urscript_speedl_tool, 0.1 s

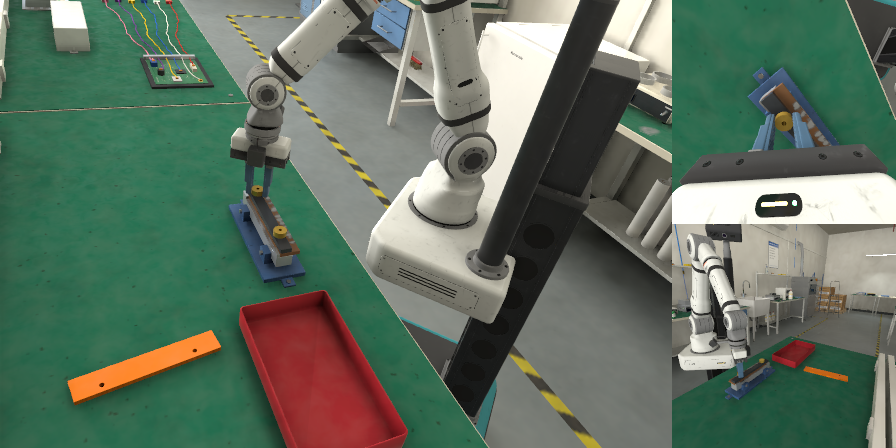R -72 607 924, 0 100 -1, 99 0 -15, 24. Base. Camera 689, 9 59 81, 99 -15 0

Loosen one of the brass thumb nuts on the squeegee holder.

speedl(in_tool([0.000, 0.000, 0.005, 0.00, 0.01, -2.06]), a=5)
rq_move(255)
set_base([0.000, 0.000, 0.00])
